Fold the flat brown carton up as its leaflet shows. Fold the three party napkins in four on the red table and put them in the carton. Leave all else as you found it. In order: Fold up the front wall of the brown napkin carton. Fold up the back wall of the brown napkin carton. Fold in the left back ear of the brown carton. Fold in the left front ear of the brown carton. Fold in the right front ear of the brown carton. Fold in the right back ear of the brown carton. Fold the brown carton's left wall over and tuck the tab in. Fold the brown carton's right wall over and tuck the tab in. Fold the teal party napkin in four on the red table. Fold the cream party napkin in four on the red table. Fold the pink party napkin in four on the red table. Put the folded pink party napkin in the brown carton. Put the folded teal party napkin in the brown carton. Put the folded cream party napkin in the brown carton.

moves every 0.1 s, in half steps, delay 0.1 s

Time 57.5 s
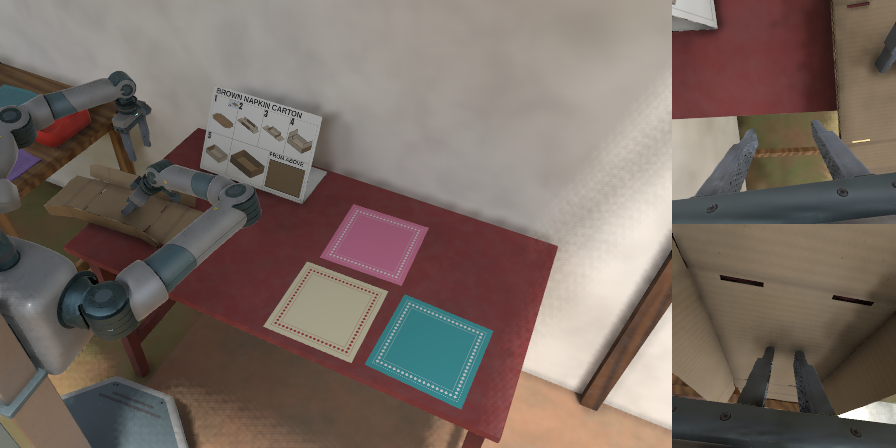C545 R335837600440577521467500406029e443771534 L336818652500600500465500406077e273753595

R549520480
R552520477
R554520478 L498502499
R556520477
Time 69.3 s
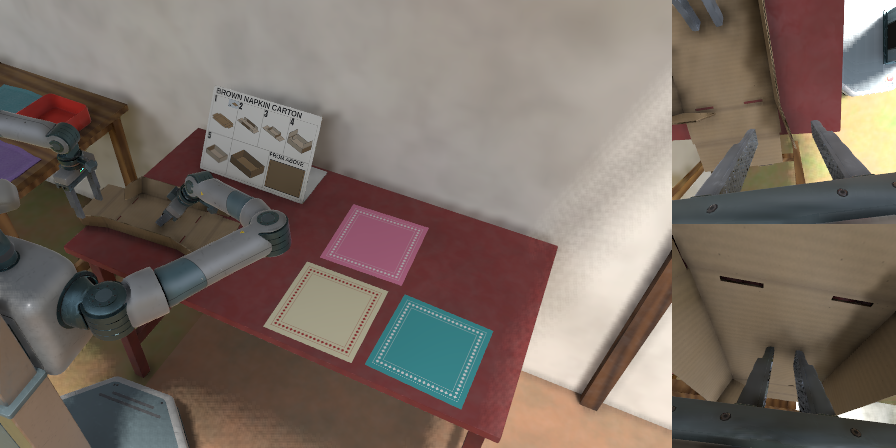C545 R365837589439576522467500406029e464774513 L314817578500600501464501407076e230741586

L454502390e474480483
L466502419
hold
hold
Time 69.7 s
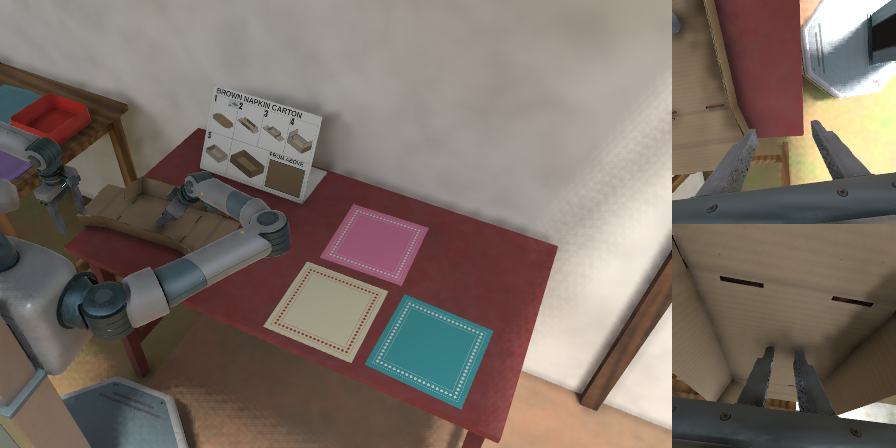C545 R365837589439576522467500406029e464774513 L307817561500600501464501407076e226739584

hold
hold
L498534499
L498564499
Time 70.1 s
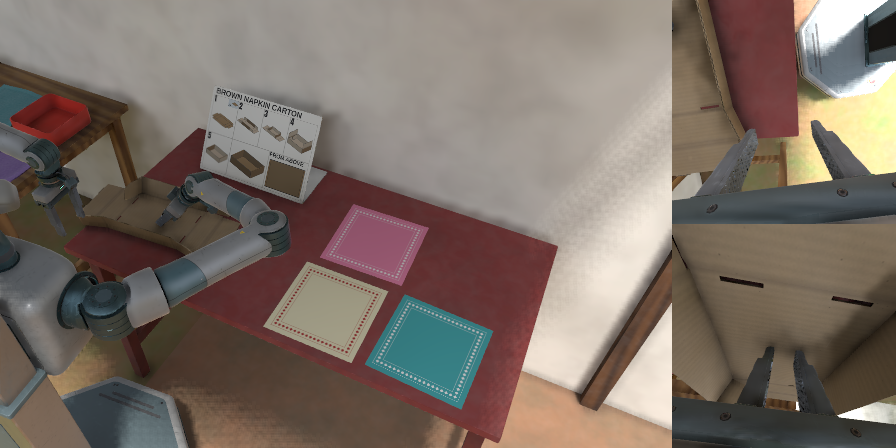C545 R365837589439576522467500406029e464774513 L307817561500600500464500407076e226739583

L497588503
L496590511
L496570532
L497544554e482528503
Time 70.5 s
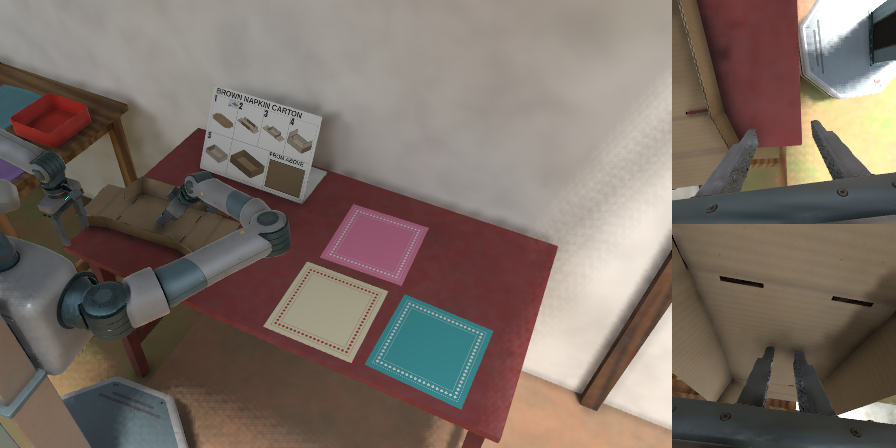C545 R365837589439576522467500406029e464774513 L306831563500600500464500407076e227748587

L503522566e484512499
L511510569e494504500
L520504566e507502504
L527502559e521496507
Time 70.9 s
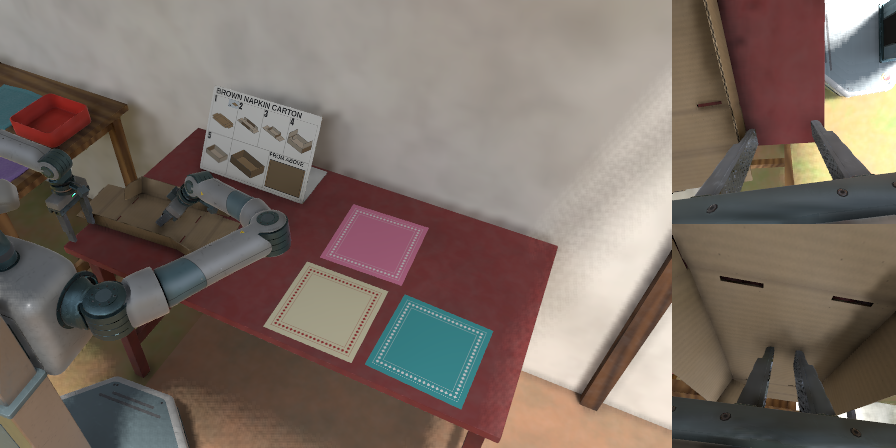C545 R365837589439577522467500406029e464774513 L308834573500600499464499407076e226750587

L537502552
L547502543
L557502532
L563502519
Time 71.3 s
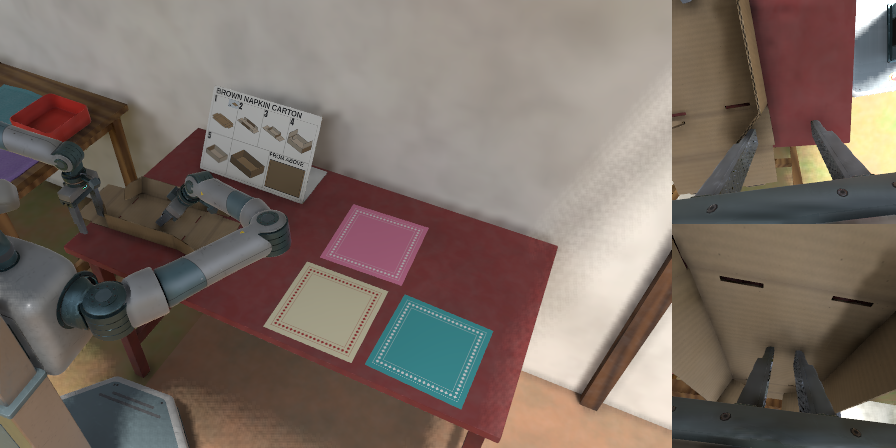C545 R365837589439576522467500406029e464774513 L315834581499600499464499407076e232750590

L563502508
L559502499
L552502488501500498500
L548502482501500498497
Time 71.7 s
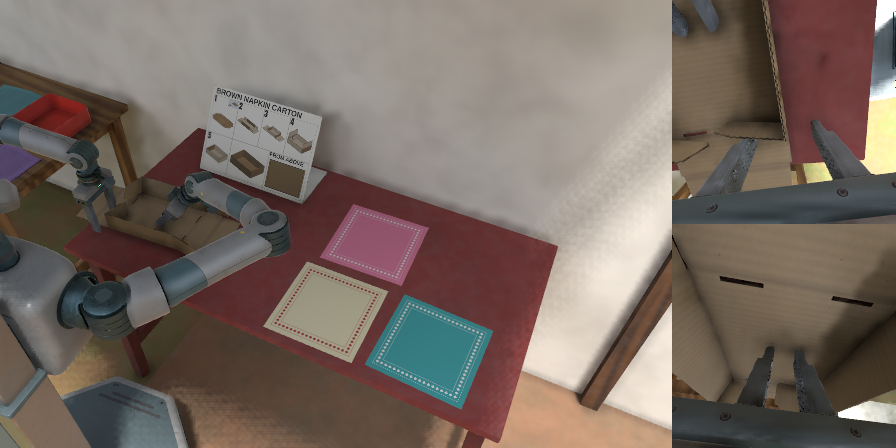C545 R365837589439576522467500406029e464774513 L325834581500600500464500407076e243750592

L542502480
L537502483501500498497
L533502488e537490504
L530502491500500500497e535490503
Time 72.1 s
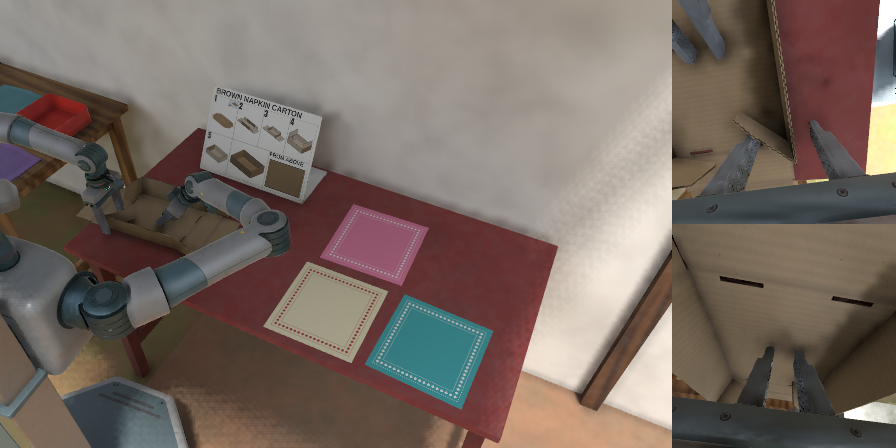C545 R365837589439576522467500406029e464774513 L331834578500600500464500407070e250749593

L525502496e531490502
L520502498500500500497
hold
L506502502500500500497
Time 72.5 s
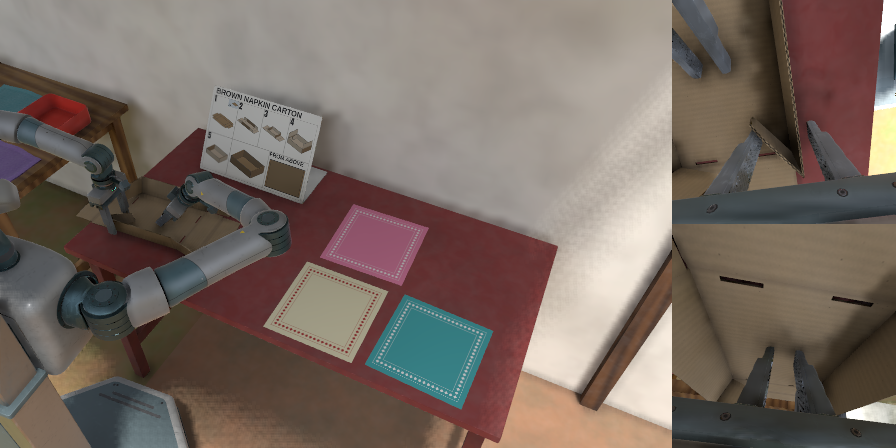C545 R365837589439576522467500406029e464774513 L335834578500600500464500407064e254749594

hold
L500502500500500500497
hold
L498502499499500497497
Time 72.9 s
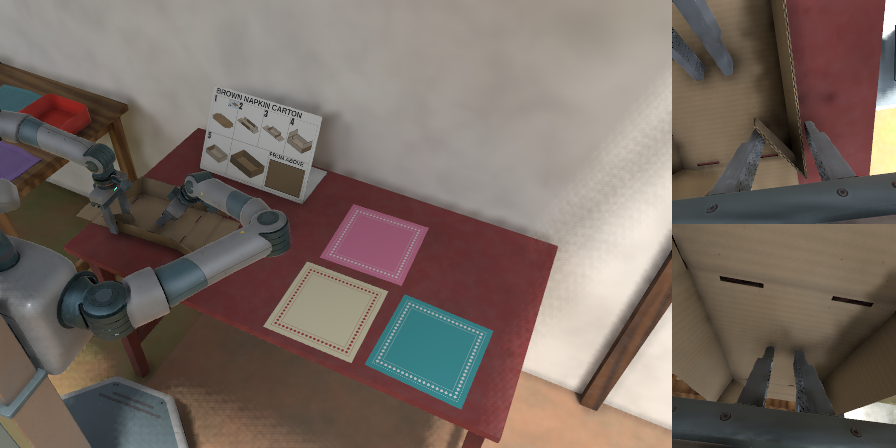C545 R365837589439576522467500406029e464774513 L335834578500600500464500407058e254749594

hold
L498502499500500500497
hold
L498502499500500500497
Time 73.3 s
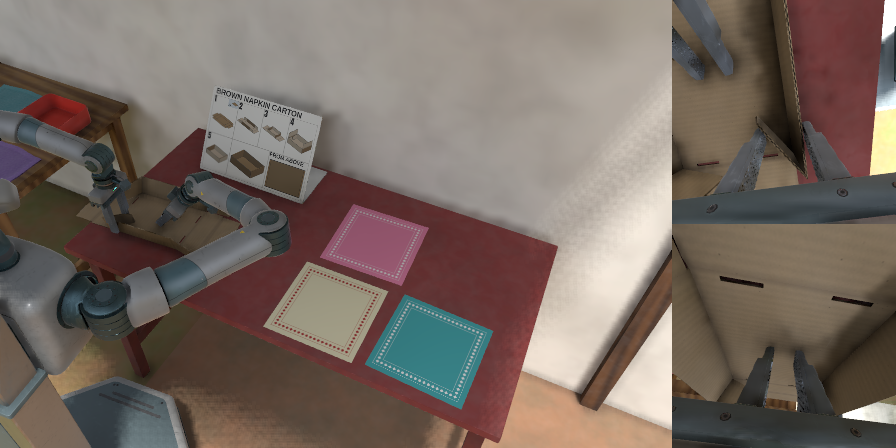C545 R365837589439577522467500406029e464774513 L335834578500600500464500407052e254749594

hold
L498502499500500500497
hold
L500502500500500500497
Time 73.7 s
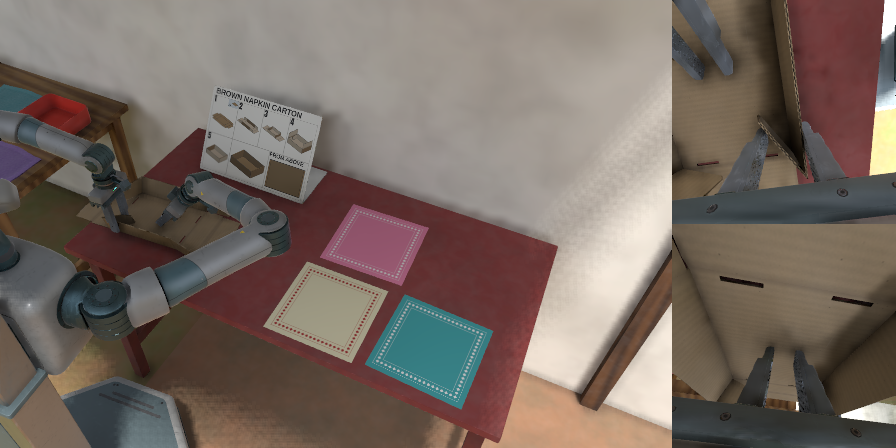C545 R365837589439577522467500406029e464774513 L335834578500600500465500407046e254749594

L500502500500500500480
hold
hold
hold
hold
hold
hold
hold
hold
L498502499
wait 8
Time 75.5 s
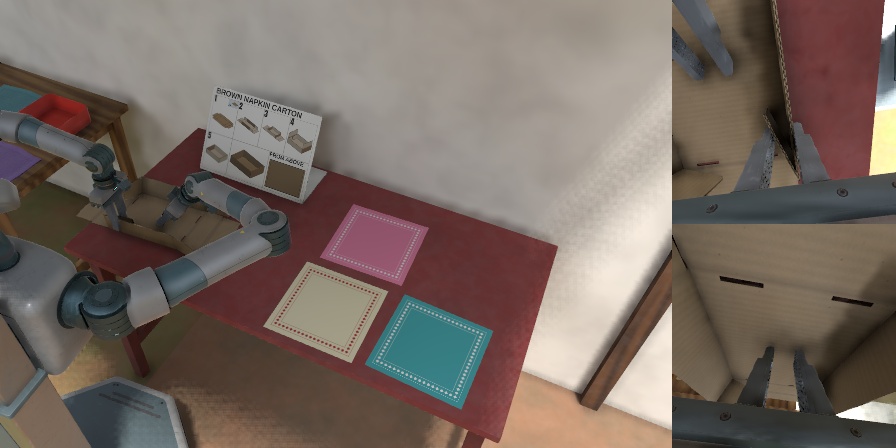C545 R365837589439576522467500406029e464774513 L335834578500600500465500407027e254749594

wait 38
L494502500500500500524
L489502501500500500540
L478500501500500500538
L467498504
L454494512
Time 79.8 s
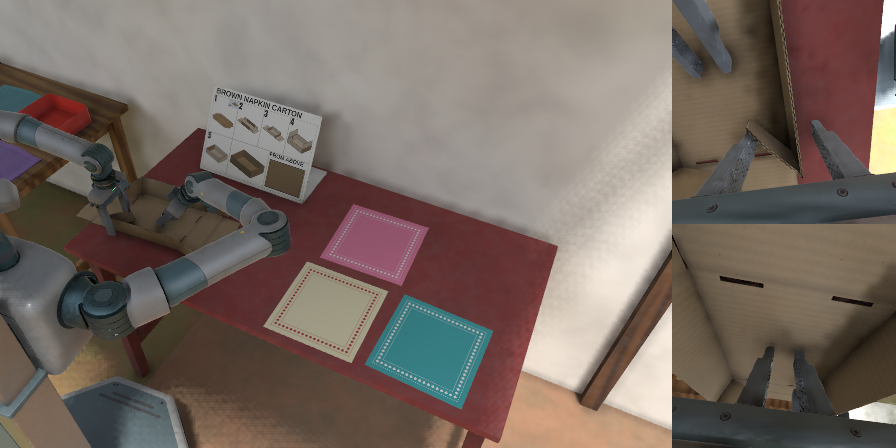C545 R365837589439576522467500406029e464774513 L334834578500600500465500407076e253749594

L446488518
L442480521
L444472517
L446460511e442474479
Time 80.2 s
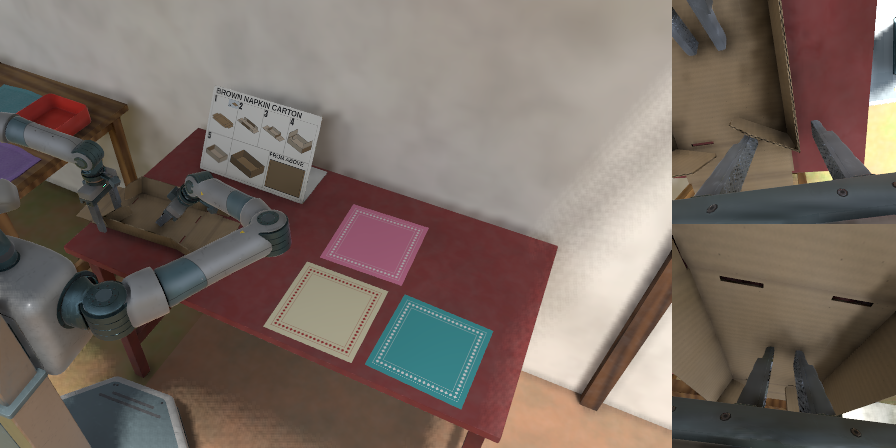C545 R365837589439577522467500406029e464774513 L326832581500600500465500406076e244749592

L449450506e447466476
L460440501
L473438499498500499496
L499454510497500497500
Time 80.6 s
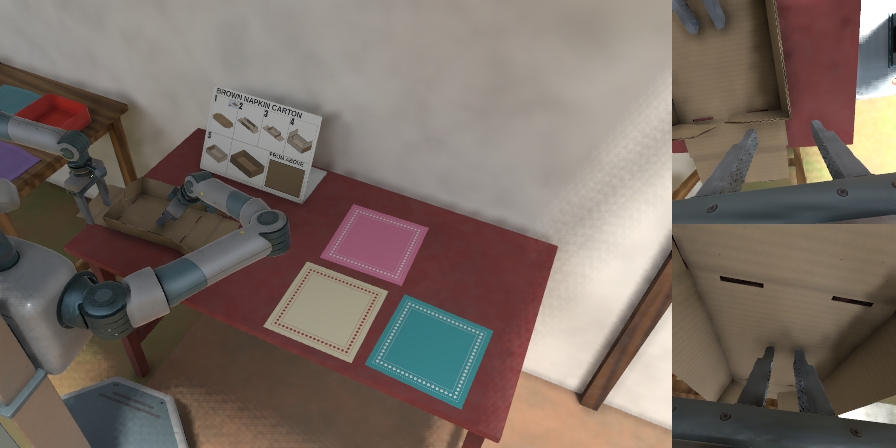C545 R365837589439577522467500406029e464774513 L318823582500600500465500406076e233743588

L525474525496500492493
L553490538496500488500
L570498549495500484493
L579500547494500481500
